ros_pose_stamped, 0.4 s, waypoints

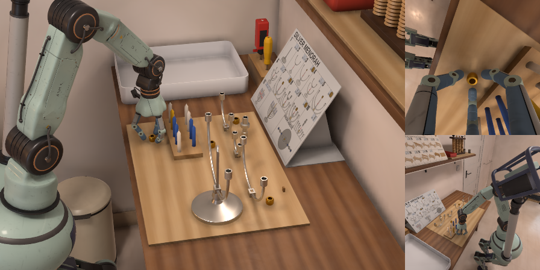R 323 192 30, 0 0 -100, 100 -9 0, 39, tips 0 -27 147, 24 13 146, -24 14 147. Base. Camera 27 -1601 1201, 21 81 -54, 97 -25 0
pose: {position: {x: 0.3234, y: 0.1918, z: 0.0300}, orientation: {x: 0.739, y: 0.673, z: -0.002, w: 0.001}}
gripper: {position: 0.0386}
thumb: {thumb_x: 0.0000, thumb_y: -0.0270, thumb_z: 0.1467}
index: {index_x: 0.0238, index_y: 0.0134, index_z: 0.1463}
middle: {middle_x: -0.0238, middle_y: 0.0138, middle_z: 0.1469}
base: {forward: 0.0000, left: 0.0000, turn_left: 0.000}

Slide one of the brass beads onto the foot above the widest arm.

pose: {position: {x: 0.3225, y: 0.1922, z: 0.0277}, orientation: {x: 0.739, y: 0.673, z: -0.002, w: 0.001}}
gripper: {position: 0.0286}
thumb: {thumb_x: 0.0000, thumb_y: -0.0221, thumb_z: 0.1467}
index: {index_x: 0.0198, index_y: 0.0114, index_z: 0.1463}
middle: {middle_x: -0.0188, middle_y: 0.0108, middle_z: 0.1469}
